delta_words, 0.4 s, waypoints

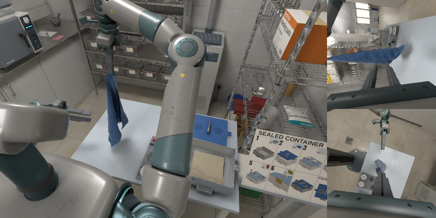R -219 413 692, -13 99 1, 8 0 100, 2. L -388 703 697, 98 21 0, -21 97 -14, 30. Base. Camera 912, 1 68 74, 100 -2 0

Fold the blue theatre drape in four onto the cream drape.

R right 1 away 1 cw 9 open 1 L right 10 down 2 near 14 tipaway 19 cw 1 tipleft 1 B500500500
